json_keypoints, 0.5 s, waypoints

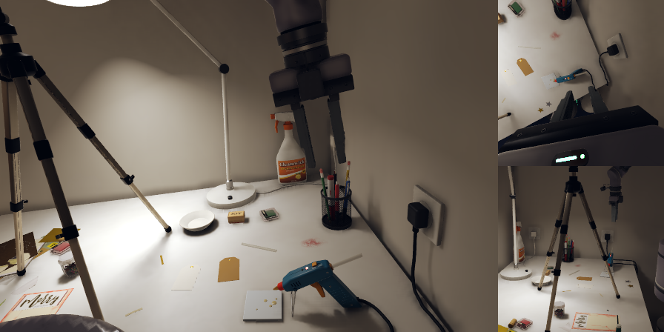R 514 15 312, 7 -12 -99, 51 -85 14, 35. Camera 111 -221 480, 66 67 -35, 67 -73 -12
{"arm": {"points": [504.9, 29.5, 430.9, 499.6, 38.7, 308.2, 527.9, -7.9, 315.9]}}

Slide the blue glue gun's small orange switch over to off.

{"arm": {"points": [498.5, 55.8, 415.0, 493.8, 62.4, 292.1, 526.5, 19.0, 300.9]}}
